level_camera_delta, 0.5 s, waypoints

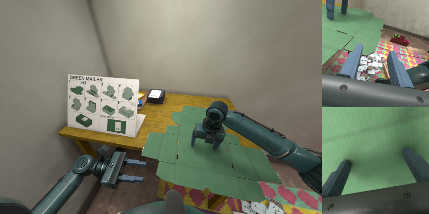R 203 444 309, 1 100 2, 98 0 -22, 90. L -70 422 183, 99 7 -7, -7 -2 -100, 42. Base. Camera 1244, 0 58 81, 100 0 0

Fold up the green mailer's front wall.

R492515499499500501500 L548581487501516481500 B500500500
